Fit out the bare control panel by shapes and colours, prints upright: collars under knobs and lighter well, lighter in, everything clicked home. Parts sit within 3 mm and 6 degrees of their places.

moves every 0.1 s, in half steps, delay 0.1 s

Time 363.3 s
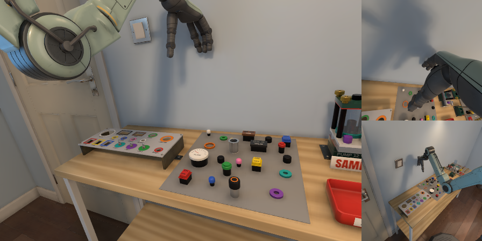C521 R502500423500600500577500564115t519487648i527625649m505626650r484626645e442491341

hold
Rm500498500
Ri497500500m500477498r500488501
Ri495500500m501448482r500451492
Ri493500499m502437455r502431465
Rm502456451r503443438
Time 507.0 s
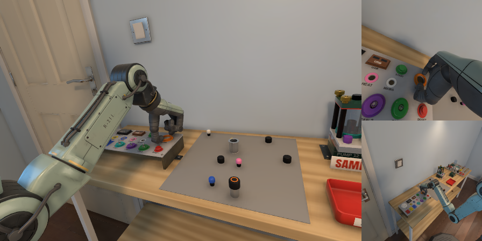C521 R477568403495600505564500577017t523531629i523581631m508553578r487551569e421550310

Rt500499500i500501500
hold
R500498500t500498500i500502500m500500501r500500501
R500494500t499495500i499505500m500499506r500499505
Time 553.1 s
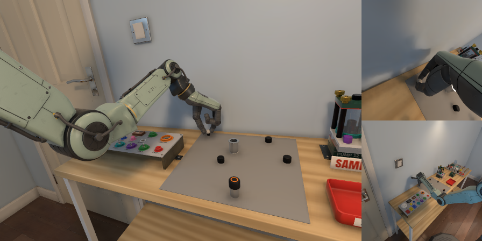C521 R514573424500600500600500509002t520539648i522569650m508552583r487548574e441532345

R500488500m500500496r500501497
R500468500
R492442497m500501497r500501498
R480422494
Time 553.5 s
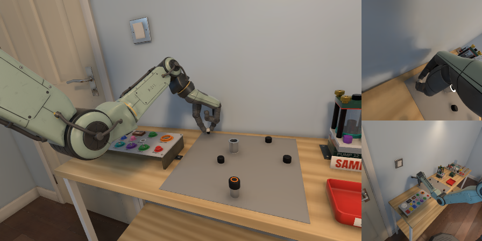C521 R514570424500600500600500509003t520539648i522569650m508553578r487549570e441532345

R464424489500492500500
R447444482498478499500r500502499
R439466480497468501500
R442482479499464502500
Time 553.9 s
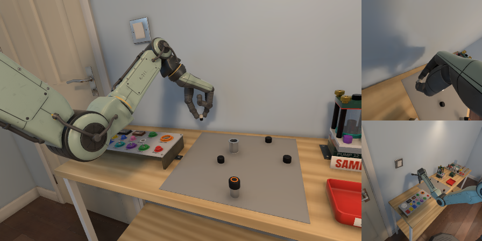C521 R507555422501600500599499516003t520539648i522569650m508554576r487551568e439533344

R447492482499464502500
R450496482499464502500
R453498484499462502500
R455500485500462500500
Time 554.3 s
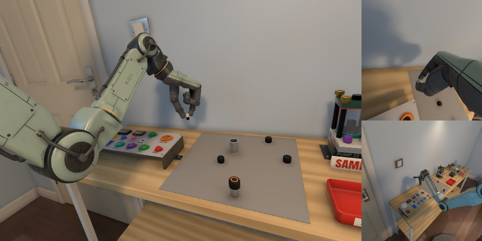C521 R495552418501600500591500542003t520539648i522569650m508554576r487552568e434539336

R457502486502464501500
R458502484501464503500
R458500484499464502500
R458500484499464502500
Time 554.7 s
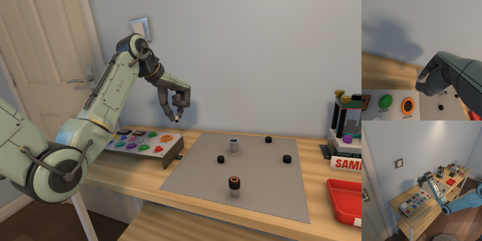C521 R485552415501600500575499566003t520539648i522569650m508554576r487552568e430543329

R458502484499464502500
R457500486500464500500
R455500485500464500500
R453500484501464503500
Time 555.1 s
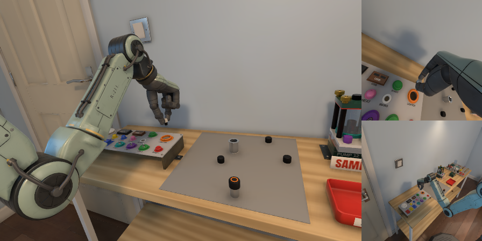C521 R475552412501600500554500584003t520539648i522569650m508554576r487552568e428546324

R450502482501464503500
R444502480499464502500
R442510479499470502500
R449526483499478502500
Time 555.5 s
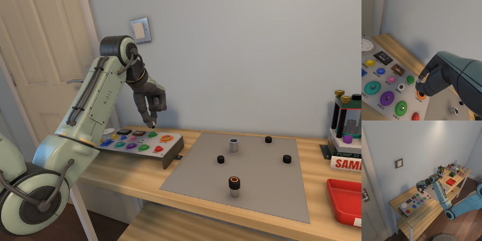C521 R464552408501600500529500596003t520539648i522569650m508554576r487552568e425548319

R463536488499486502500
R484534495
R497524498
R500512500
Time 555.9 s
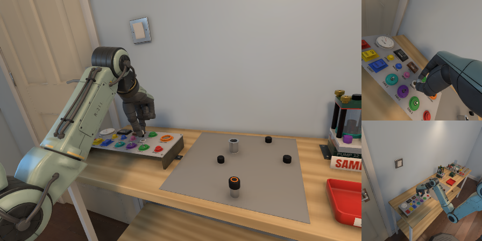C521 R456559405500600500517500598003t520539648i522569650m508554576r487552568e420550312

hold
hold
hold
hold
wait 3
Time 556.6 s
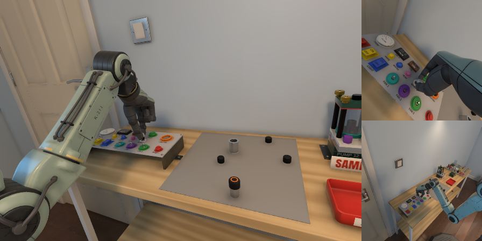C521 R456560405500600500518500598003t520539648i522569650m508554576r487552568e420550312

R501502503496500502500
R500504504494500501500
R501508503
R500510500
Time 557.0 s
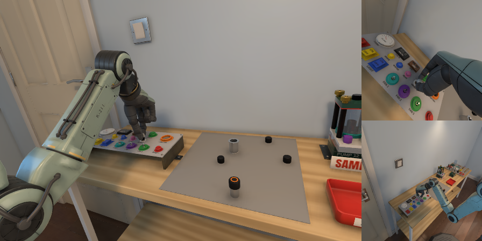C521 R456561406499600497518503598003t520539648i522569650m508554576r487552568e421549313

R498510499
R498508499
hold
R500508500499500502500
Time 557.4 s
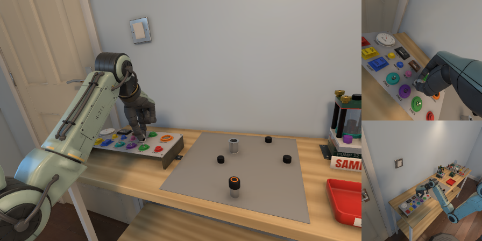C521 R456562406500600498518502598003t520539648i522569650m508554576r487552568e420549312

hold
hold
hold
R501504498
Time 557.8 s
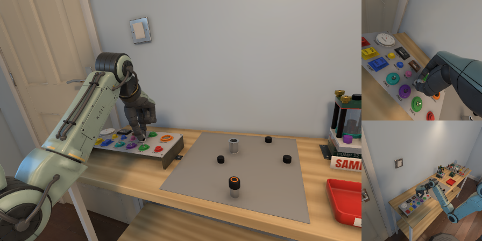C521 R456562406499600498518502598003t520539648i522569650m508554576r487552568e420549313

R501500498
R500496500
R498498499
R497500498
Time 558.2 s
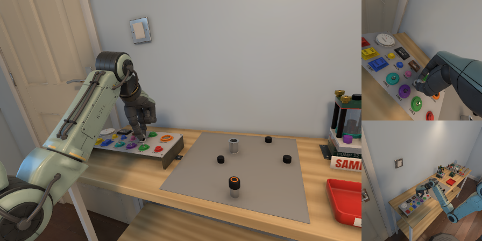C521 R456561406499600497518503598003t520539648i522569650m508554576r487552568e421549313

R497502498
R498504499
R500506500
R500508500
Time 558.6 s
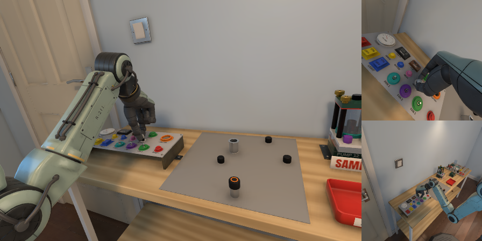C521 R455562405499600497518503598003t519539648i522569650m508554576r487552568e420550312

hold
hold
hold
Rt502510498i501492498
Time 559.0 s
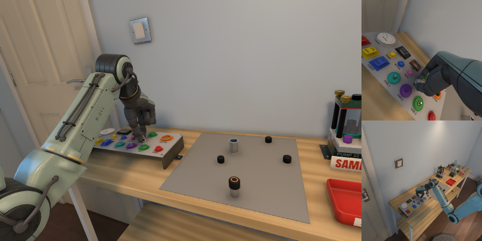C521 R455563405499600497518503598003t519539648i522569650m508554576r487552568e420550312

hold
hold
hold
Rt502508498
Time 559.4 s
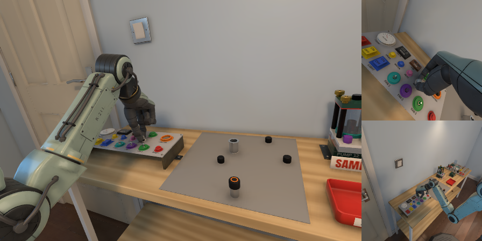C521 R455563405499600497518503598003t520540648i521570651m508554576r487552568e420550312

Rt501504499i501495499
R500498500t499500500i500501500
Rt500499500
Rt500499500
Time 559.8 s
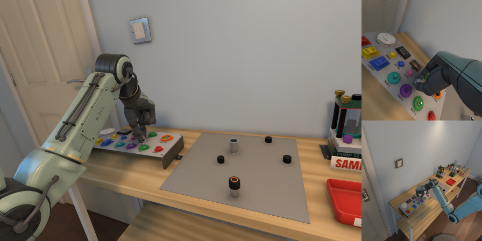C521 R455563405499600497518503598004t520539649i521571651m508554576r487552568e420550312

Rt500499500i500501500
R500496500t500499500
R500486500503500499500t500497500i499503500
R500476496506500499500
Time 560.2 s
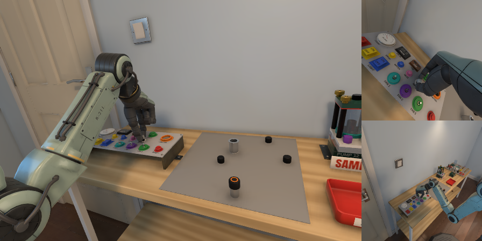C521 R455562405499600498518502598006t520538649i521572651m508554576r487552568e420550312

R498480477504500498500t500499500i499503500m500501504r500498505
R498492463t500501500m500499505r500499506
R499498473i500501499m500499509r500499506
Rm500499507r500499506
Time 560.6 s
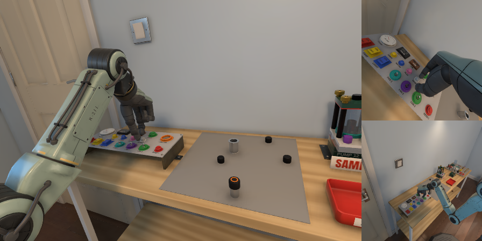C521 R455559400500600500518500598009t519536649i521576651m508553580r487550573e419550309

Rm500501505r500498505
Rm500500503r500499504
Rm499500503
R499508497r500500501
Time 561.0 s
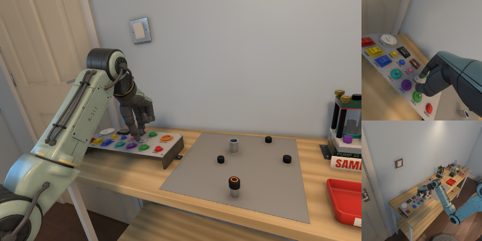C521 R455559400500600500518500598008t520537649i521576650m508553587r487549579e419550308

R499518497m500500502
R498522499
R499524497
R499530497
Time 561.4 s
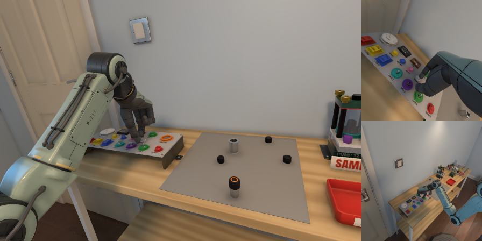C521 R455561400500600501518499598007t520537649i521574649m508552590r487549580e418551307

R500538496i499502501
R499538494i499503502
hold
Ri499505503
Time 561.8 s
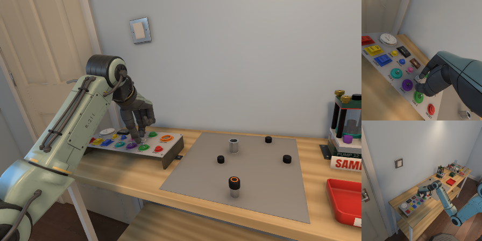C521 R455561400501600504518496598007t520537649i521573649m508552590r487549580e417551306

hold
R497534493t500498500i499509502
R499518494t500494500i498514502
R506498494t500491500i498519501
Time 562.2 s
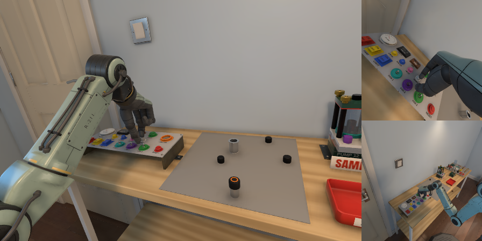C521 R455561400501600504518496598009t519535649i521575650m508553590r487549580e417551305

R531474489493502500500t500492500i497520501
R562458481497504501500t500495500i498513500
R582466472499508502500i500498499
R593486467497512501500i501493499
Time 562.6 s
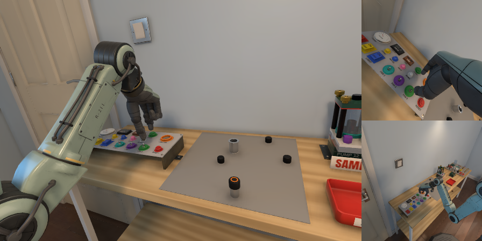C521 R464555396500600501520499598027t519527649i518594651m508553590r487549580e421550310

R599498469498514499500i501493499
R599500469498514499500
R597500468498516499500
R597500468499516497500
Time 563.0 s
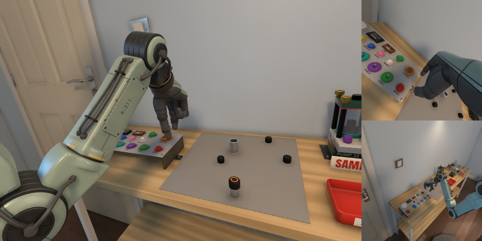C521 R485554389499600500530500595024t519526649i520587650m508552590r487549580e430548312

R597504468499514497500
R597510468501514498500
R590526472501510498500
R576542475498508499500
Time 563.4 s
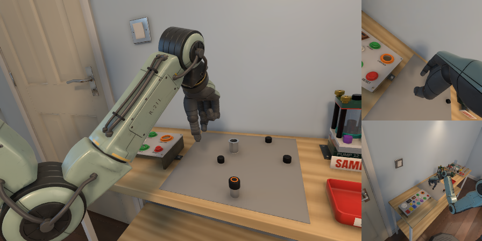C521 R507556382499600501540500592024t519526649i520587650m508552590r487549580e439546313

R551552483
R527556491
R509548497
R501532498
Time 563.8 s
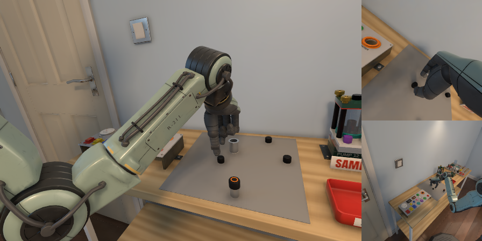C521 R517567378499600500542501591024t519526649i520587650m508552590r487549580e441545311

R500516500
R499506502501500498500
R499502502
hold
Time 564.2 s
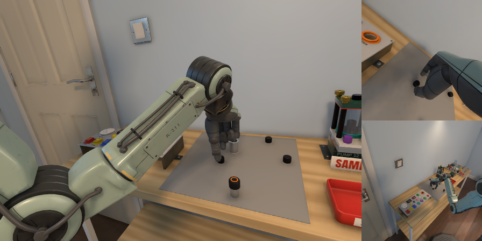C521 R517570378500600500542500591024t519526649i520587650m508552590r487549580e440546310

hold
R498510499t500501500
R499520497t500504500i500496500
R499522497
R500518500t500504500i500496500
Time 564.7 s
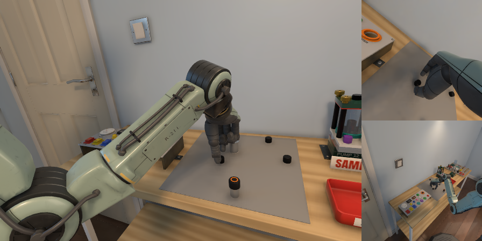C521 R517572378500600500542500591023t519527649i520586650m508552590r487549580e439546309

R500510500t500504500i500496500
Rt500504500i500496500
Rt500504500i501496500
R500500500t500504500i501496500
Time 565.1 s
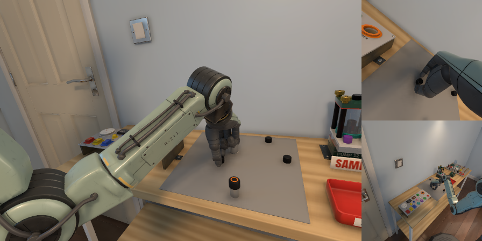C521 R517575378500600500542500591015t520532649i520581650m508552590r487549580e438547309

Rt500504500i500496500
Rt500504500i500496500
Rt500504500i500496500
Rt500504500i501496500
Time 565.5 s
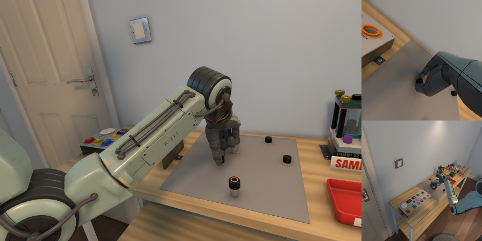C521 R517575378500600500542500591008t520537649i521576650m508552590r487549580e438547309

Rt500501500i500499500
Rt500504499i500496499m500500498r500500499
Rt500508497i501492497m500499496r500500496
Rt501510497i502491497
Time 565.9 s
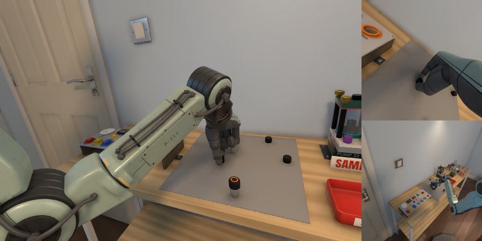C521 R517575378500600500542500591005t520539649i521574650m508553589r487549579e438547309

R500496500t501510497i502490497m500500496r500500496
R500478500i501491498m500500496r500500497
R497454501m500500496r500500497
R485428505m500500496r500501497
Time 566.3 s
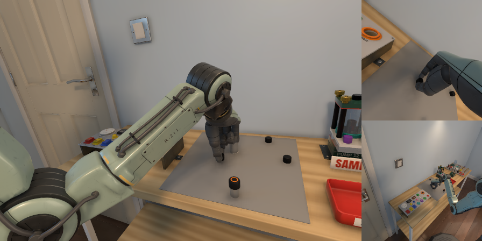C521 R517571378500600500542500591004t520540648i521574650m508552583r487549574e438546309

R467416510
R439430517m500500496r500501497
R413452524
R398474529m500501497r500501497
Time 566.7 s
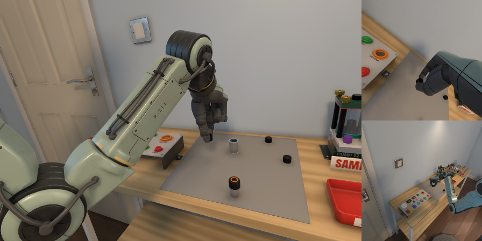C521 R507556381501600500543499590004t520540648i521574650m508552579r487550570e439546312

R392490530
R393498529
R395500530
R395502530
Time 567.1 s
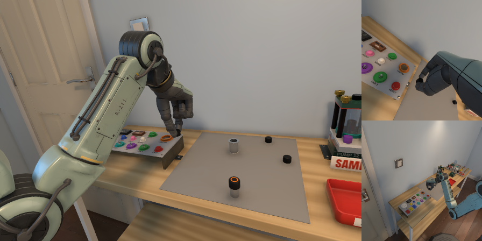C521 R484553388501600500543499590004t520540648i521574650m508553577r487551568e428549311

R395502530
R395500530
R395500530
R396500528
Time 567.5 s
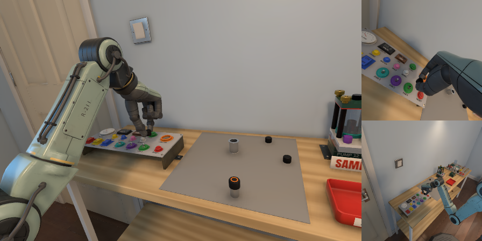C521 R460553394501600500543500590004t520540648i521574650m508553577r487551568e419550308

R401500528
R415502524
R433504519
R461514513
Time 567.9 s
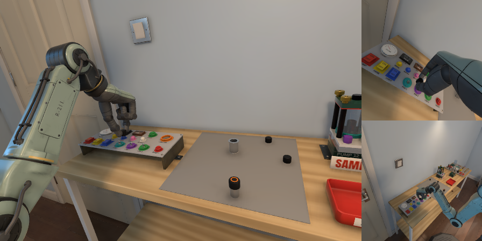C521 R440554400501600500543500590004t520540648i521574650m508553577r487551568e414551307

R485522505
R497518501
hold
hold
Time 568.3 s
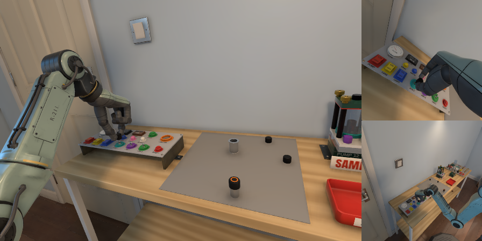C521 R436557401500600500542500591004t520540648i521574650m508553577r487551568e412551305

hold
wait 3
R498500499501500503500
R497502498502500504500
R497504498502500504500
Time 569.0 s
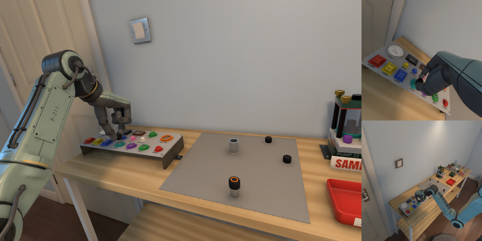C521 R436557401499600500542500591004t520540648i521574650m508553577r487551568e412551305

R498504499
R500504500
R500506500
R500508500
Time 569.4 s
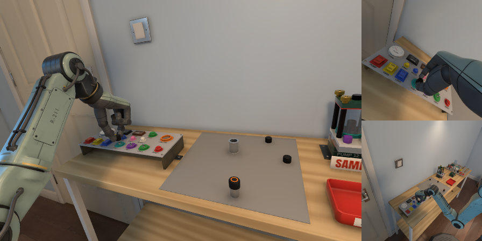C521 R436558401498600501542500591004t520540648i521574650m508553577r487551568e412551303

R500508500
R500508500
R500508500
R498506499
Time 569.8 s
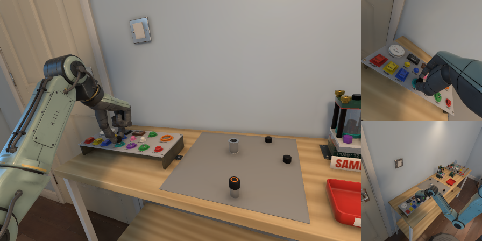C521 R436560401498600501542500591004t520540648i521574650m508553577r487551568e412552302

hold
hold
Rt502509498i501490497m500501499r499501499
hold
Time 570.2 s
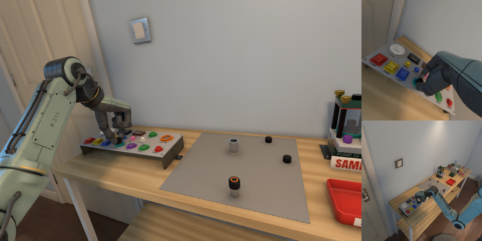C521 R436561401498600501542500591004t520540648i521574650m508553577r487551568e412552302

hold
Rt501504499i501495499
R500498500t499500500i500499500m500499501r501499501
Rt500499500i500501500
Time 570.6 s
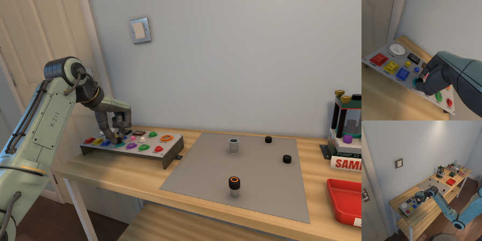C521 R436561401498600501542500591005t520540648i521574650m508554576r486552567e412552302

hold
Rt500499500i500501500
R500496500
R501486498t500497500i499503500
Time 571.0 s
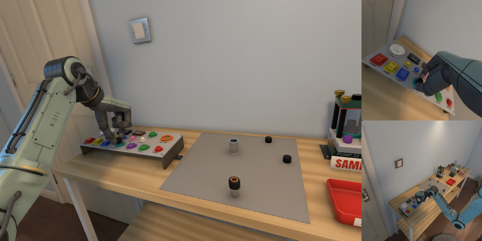C521 R436560401498600501542500591007t520538649i521576650m508553577r487551568e412552302

R499478497
R496478488t500497500m500500502r500499503
R494486480499500497500m500497505r500499506
R493498474498500496500m500499508r500498507
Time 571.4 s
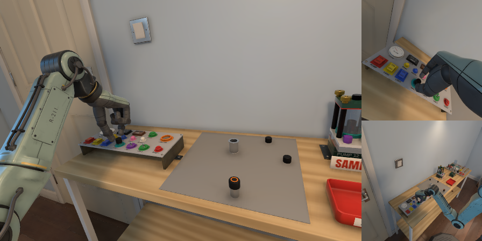C521 R435557400498600502542500591011t520535649i520579650m508553577r487550569e412551303

R492508476t500499500m500500505r500499507
R494518484498500499500m500500503r500499505
R497526493m499500503r500500504
R499534497r500500502
